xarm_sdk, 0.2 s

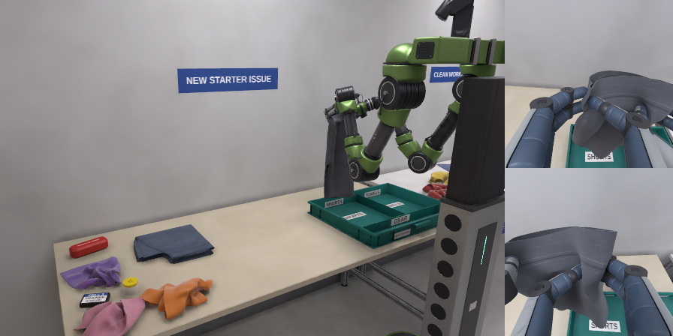R 618 -47 530, 84 9 -53, 7 -100 -4, 1, tips 0 -8 141, 12 9 144, -12 11 144. L 617 56 556, 85 -7 -53, -6 -100 4, 0, tips 0 6 140, 12 -10 144, -12 -10 144. Base. Camera -779 1350 815, 82 -49 -28, -51 -86 0
right.set_servo_cartesian([617.6, -47.2, 529.5, -175.3, -58.0, 0.2])
right.set_gripper_position(6)
right.move_thumb(0.0, -8.3, 141.4)
right.move_index(11.5, 8.9, 143.8)
right.move_middle(-11.5, 10.6, 144.3)
left.set_servo_cartesian([616.6, 55.6, 556.2, 175.8, -58.1, 0.2])
left.set_gripper_position(0)
left.move_thumb(0.0, 6.3, 140.4)
left.move_index(11.5, -9.6, 144.2)
left.move_middle(-11.5, -9.6, 144.0)
base.move(0.0, 0.0, 0.0)

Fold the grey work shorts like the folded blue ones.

right.set_servo_cartesian([617.3, -47.6, 529.9, -175.3, -58.0, 0.3])
right.set_gripper_position(0)
right.move_thumb(0.0, 14.7, 127.4)
right.move_index(11.5, -10.9, 133.9)
right.move_middle(-11.5, -10.2, 134.1)
left.set_servo_cartesian([616.4, 55.3, 556.4, 175.8, -58.1, 0.2])
left.move_thumb(0.0, -14.5, 128.0)
left.move_index(11.5, 10.0, 134.8)
left.move_middle(-11.5, 9.7, 134.6)
base.move(0.0, -0.1, 0.0)
